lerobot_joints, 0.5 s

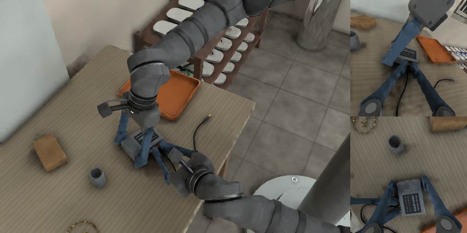R joints 70 2 -77 46 -137 79 -15, 710 31 22, 25 19 -95, 59 -81 0, 78. L joints 23 21 -28 87 -123 53 -51, 631 40 21, 49 -76 -42, -79 -59 17, 10. Camera 623 516 764, -4 -62 -78, -100 6 0
{"right_j1.pos": 70.4, "right_j2.pos": 1.7, "right_j3.pos": -77.0, "right_j4.pos": 46.4, "right_j5.pos": -137.3, "right_j6.pos": 79.3, "right_j7.pos": -14.9, "right_grip.pos": 63, "left_j1.pos": 23.1, "left_j2.pos": 21.0, "left_j3.pos": -28.4, "left_j4.pos": 86.7, "left_j5.pos": -122.5, "left_j6.pos": 53.0, "left_j7.pos": -51.0, "left_grip.pos": 8}

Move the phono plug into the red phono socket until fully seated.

{"right_j1.pos": 70.5, "right_j2.pos": 2.2, "right_j3.pos": -76.9, "right_j4.pos": 47.2, "right_j5.pos": -137.1, "right_j6.pos": 79.7, "right_j7.pos": -15.1, "right_grip.pos": 69, "left_j1.pos": 23.1, "left_j2.pos": 22.2, "left_j3.pos": -28.4, "left_j4.pos": 88.8, "left_j5.pos": -123.5, "left_j6.pos": 54.1, "left_j7.pos": -49.1, "left_grip.pos": 16}
